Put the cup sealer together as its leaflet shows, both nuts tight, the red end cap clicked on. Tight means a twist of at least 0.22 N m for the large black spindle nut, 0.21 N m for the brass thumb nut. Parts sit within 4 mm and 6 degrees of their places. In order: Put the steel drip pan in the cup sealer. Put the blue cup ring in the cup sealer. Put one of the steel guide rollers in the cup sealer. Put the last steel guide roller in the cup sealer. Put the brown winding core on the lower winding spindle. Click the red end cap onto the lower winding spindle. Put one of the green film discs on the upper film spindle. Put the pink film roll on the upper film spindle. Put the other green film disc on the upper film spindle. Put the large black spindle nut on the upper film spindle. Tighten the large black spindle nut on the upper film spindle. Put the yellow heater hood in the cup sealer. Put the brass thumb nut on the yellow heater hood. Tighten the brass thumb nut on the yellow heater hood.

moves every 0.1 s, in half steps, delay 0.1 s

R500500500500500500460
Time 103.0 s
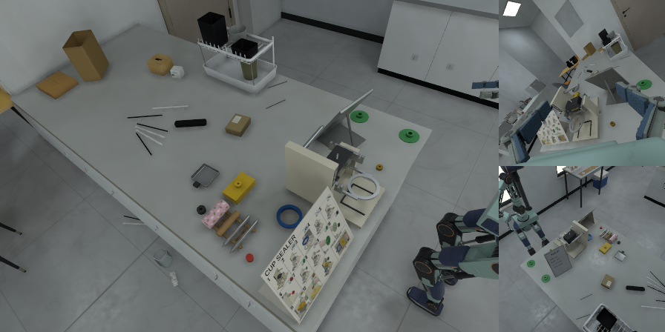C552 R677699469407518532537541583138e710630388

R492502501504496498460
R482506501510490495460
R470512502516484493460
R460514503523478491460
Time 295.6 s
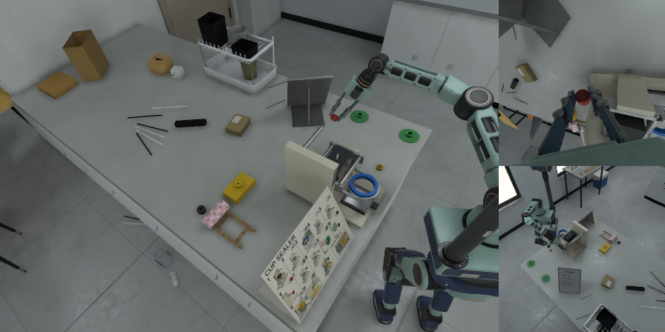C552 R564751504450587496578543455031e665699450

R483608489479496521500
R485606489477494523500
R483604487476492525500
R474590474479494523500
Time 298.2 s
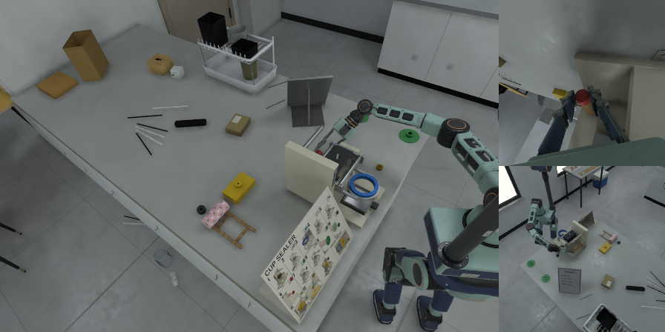C552 R547789487429564471568550446031e664736451

R489500487
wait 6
R493500492
R496500496
R500500500
R502500504
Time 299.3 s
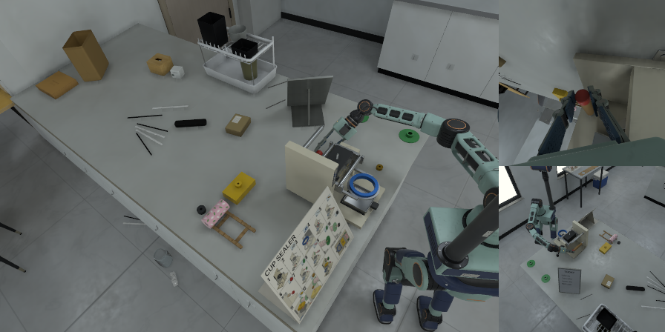C552 R547789487429564470568550446031e664736451

hold
hold
R502500504500500500519
hold
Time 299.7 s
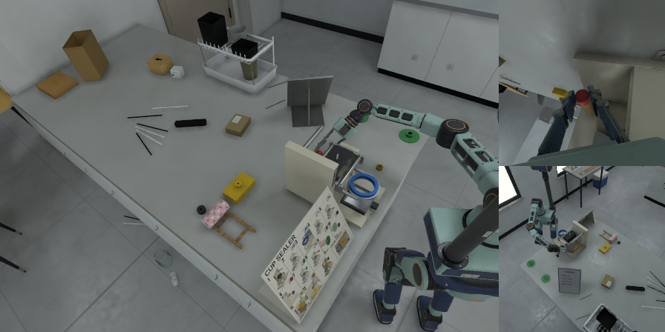C552 R547789487429563469568550446031e663736451

hold
hold
hold
hold
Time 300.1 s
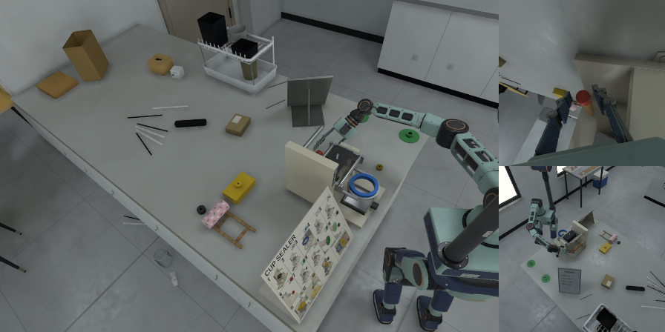C552 R548789488429563470568550446050e663736451

R518484507
R539468514502500498514
R559466522508500495500
R571472524515500489500
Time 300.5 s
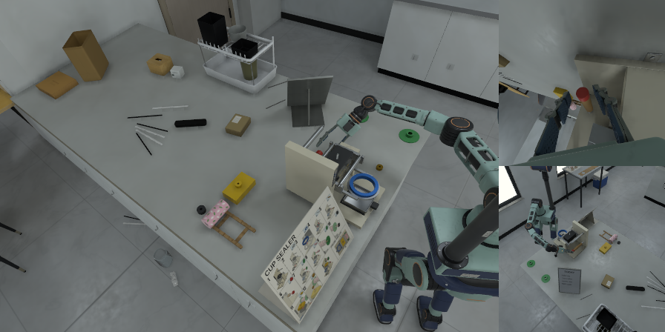C552 R552786489429564470568550447053e666734451

R575488521521500483500
R577502517525500480500
R577510517529502478500e561458492
R579510517529502478500e557454490
